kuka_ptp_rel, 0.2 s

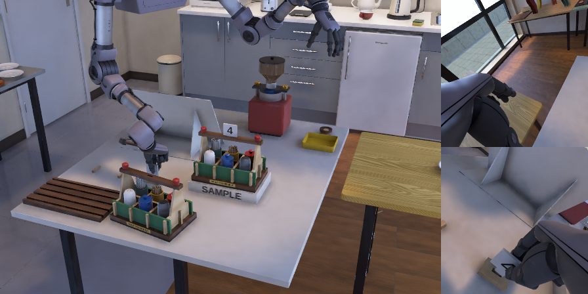R joints -11 6 83 39 -89 -119, 228 -228 59, 0 -1 -100, -38 92 -1, 0, tips 15 40 125, 21 55 125, 5 54 126, -11 40 61, -27 38 56. L joints 31 21 103 34 -100 5, 573 328 477, -9 -16 -98, -98 16 7, 96, tips 15 12 123, 26 -105 124, 5 -106 125, -16 -106 122, -40 -102 103. Torso joints 678. Base. Camera 1552 -1240 966, -62 65 -44, 72 69 -1

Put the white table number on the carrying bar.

R: PTP_REL {A1 -1.17, A2 1.52, A3 7.90, A4 0.18, A5 -3.94, A6 5.23}
R: SET_ring({ring_x 0.0, ring_y 0.0, ring_z -1.8})
R: SET_little({little_x -0.1, little_y 0.0, little_z -1.6})
